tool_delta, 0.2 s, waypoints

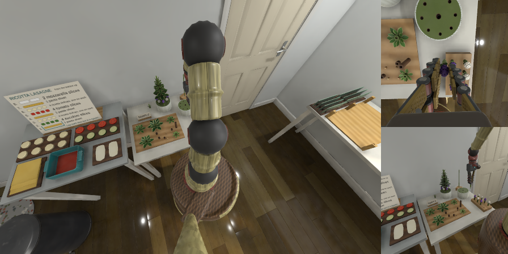R 2 723 651, 1 100 0, 94 -1 35, 15. Base. Camera 959, 0 86 51, 100 0 0

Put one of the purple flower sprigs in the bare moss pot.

R541495515501501504499 B500500500
